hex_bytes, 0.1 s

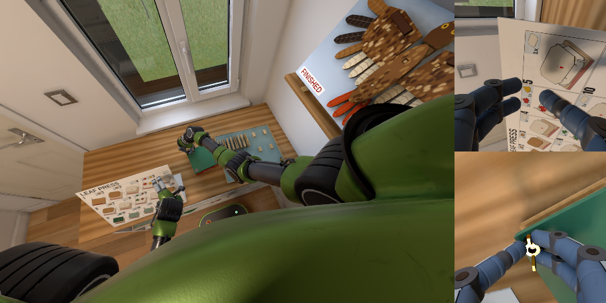R -257 899 429, -8 100 -1, 100 8 3, 5, tips 0 -12 145, 12 9 146, -12 11 146. L -326 721 177, -60 37 71, 13 92 -37, 18, tips 0 18 146, 12 -17 146, -12 -17 147. Base. Head -20 64. Camera 1771, 0 90 43, 100 0 0

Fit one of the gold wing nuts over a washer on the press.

8007FE7F5800800800FFF800800800800800800800800800800800800800800800DC0800800800800800800800800800800800800800800
